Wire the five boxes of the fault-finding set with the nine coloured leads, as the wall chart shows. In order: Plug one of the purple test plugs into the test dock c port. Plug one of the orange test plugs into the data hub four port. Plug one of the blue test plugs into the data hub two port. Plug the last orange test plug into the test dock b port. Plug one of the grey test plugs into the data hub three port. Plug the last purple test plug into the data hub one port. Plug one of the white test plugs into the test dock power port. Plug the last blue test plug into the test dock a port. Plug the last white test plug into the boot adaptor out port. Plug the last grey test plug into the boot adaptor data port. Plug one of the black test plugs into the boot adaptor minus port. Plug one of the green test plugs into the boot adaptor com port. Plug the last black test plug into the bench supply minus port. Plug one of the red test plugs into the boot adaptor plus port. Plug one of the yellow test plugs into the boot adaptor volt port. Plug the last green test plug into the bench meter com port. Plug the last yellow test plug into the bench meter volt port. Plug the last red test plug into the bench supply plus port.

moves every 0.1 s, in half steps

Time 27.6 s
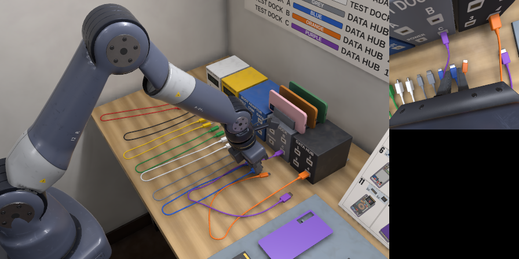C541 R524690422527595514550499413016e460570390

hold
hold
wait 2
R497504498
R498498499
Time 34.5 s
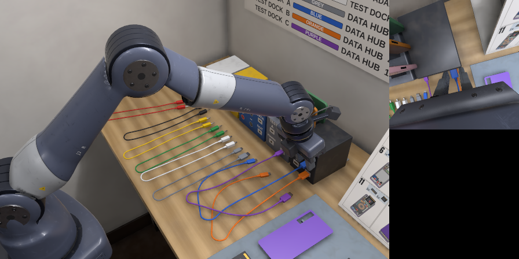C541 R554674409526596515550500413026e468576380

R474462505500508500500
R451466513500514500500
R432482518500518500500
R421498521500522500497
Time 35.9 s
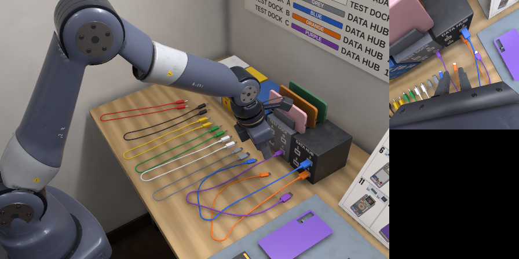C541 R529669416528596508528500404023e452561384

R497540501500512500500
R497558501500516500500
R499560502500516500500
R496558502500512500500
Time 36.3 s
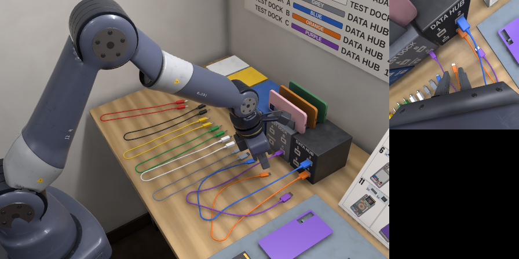C541 R529679416529596506519500402023e457566387

R497550501
R498534499
R499522497
R499518497
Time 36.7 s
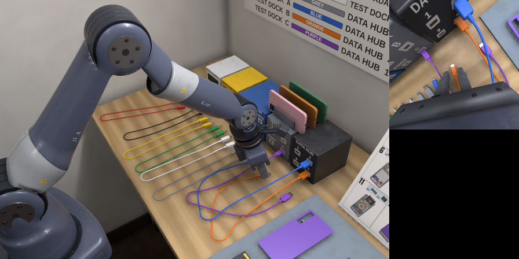C541 R528689417529596505515500401023e460571390

R498514499
R500510500
R500506500
hold
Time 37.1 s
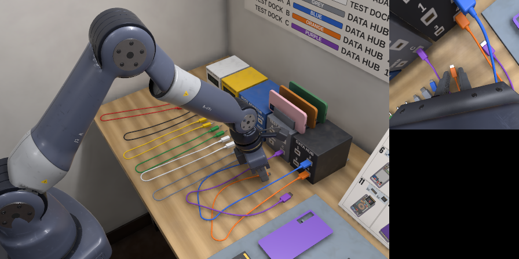C541 R529692417529596505515500401023e462572390

R498500499500502500477
hold
hold
hold
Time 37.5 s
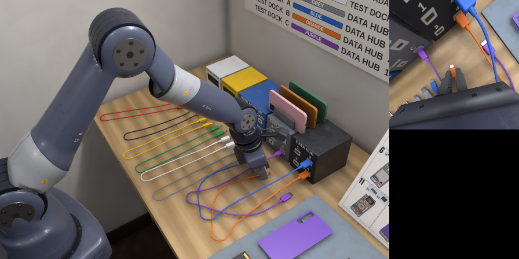C541 R528692417529596504514500401013e461572390

hold
hold
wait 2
R499482497
R499458497
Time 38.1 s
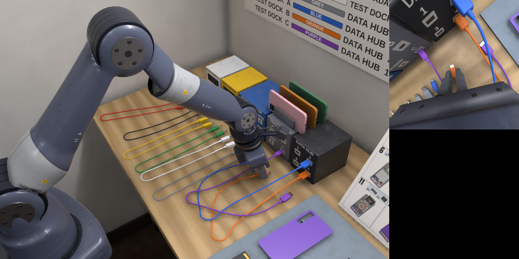C541 R528689417529596504514500401012e461571390

R500434500
R501418503500498500500
R507412511500490500500
R516416521500478500500
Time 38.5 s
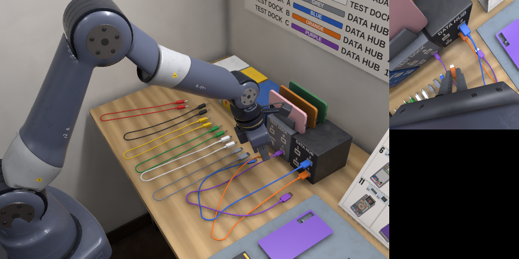C541 R530672418529596506520500402012e454564387

R527448537500464500500
R537480547500456500500
R533516542502462501500
R522536529503472499500
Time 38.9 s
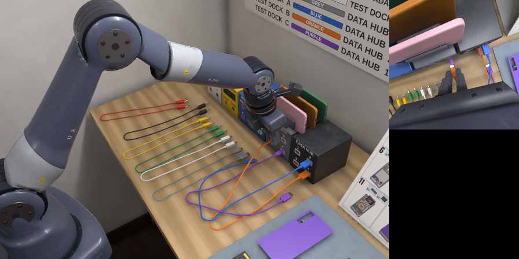C541 R536669427526596513544500410012e457567388

R511538513501486498500
R502528504
R498516499
hold
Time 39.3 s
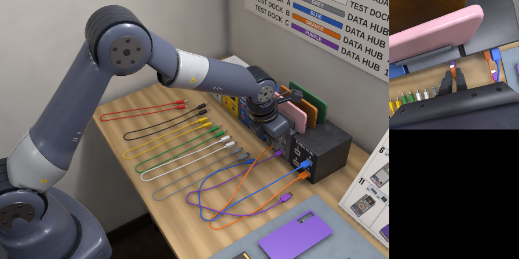C541 R537676429526596514550500413012e460571390

hold
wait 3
R502496501502498501500
R504496505
R507498504
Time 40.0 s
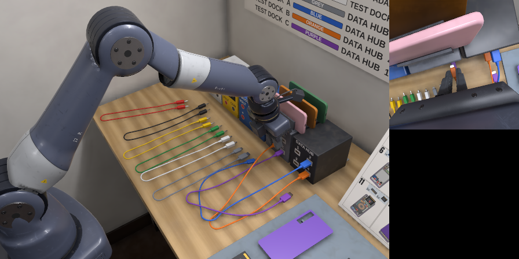C541 R538675429525596515550501414012e461571390

R507498504
R507498504
R507498504
R509498505
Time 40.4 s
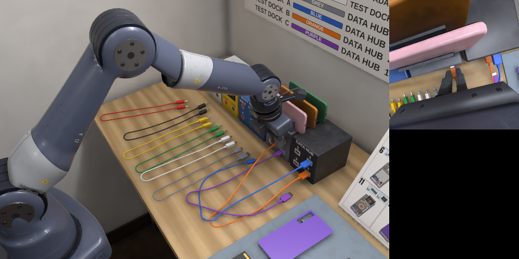C541 R539675430524596515550501414012e462573390

R510498506
R512498507
R514498508
R518498508
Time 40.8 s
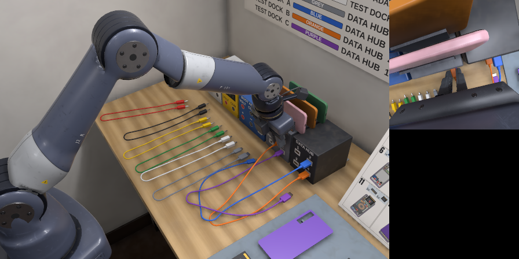C541 R541675431524596515550501414012e463574391

R517498507
hold
hold
R508500502
R503500499501500494510
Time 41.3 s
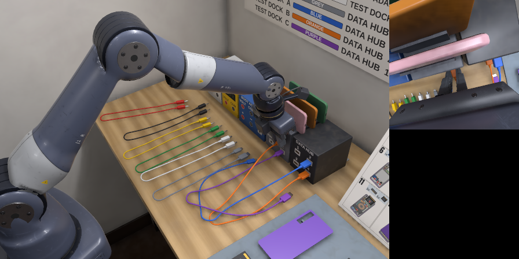C541 R541675431523596515550501414012e463574391

R501500498
hold
hold
R498496499
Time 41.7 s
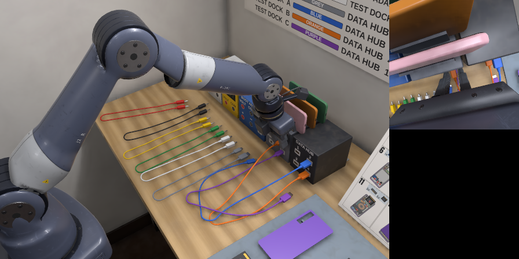C541 R541676431525596515550500414022e462573391

R498482499
R493466500
R472458504
R448462509500500500504
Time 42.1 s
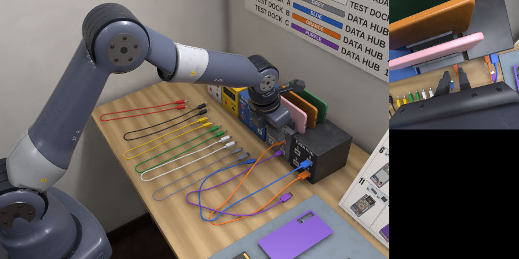C541 R539670431526596515550500414022e459570390

R427476513
R419492515
R422498515
R436502511
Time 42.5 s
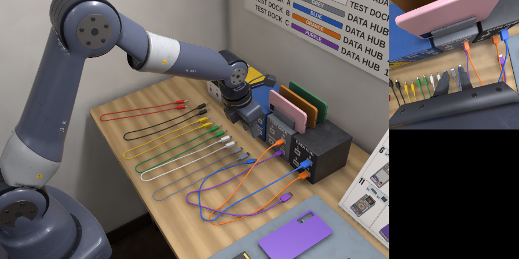C541 R522667434526595515550500414026e449561390

R459510506
R480514502
R493512500
hold
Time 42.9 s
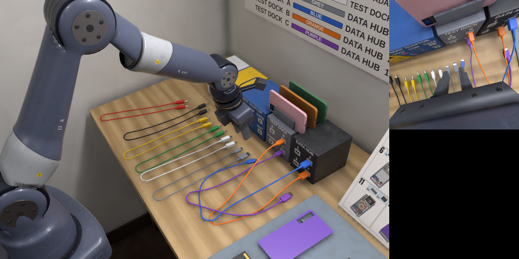C541 R517670435526595515550500414026e447560391

hold
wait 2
R507516504
R516536509500500500497
R522550513
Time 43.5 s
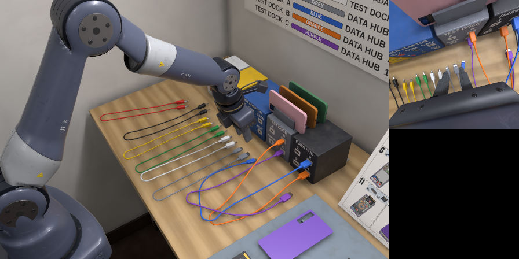C541 R518674436525596515550500414024e449563393

R524556514
R517556510
R510552506500498500500
R505538503
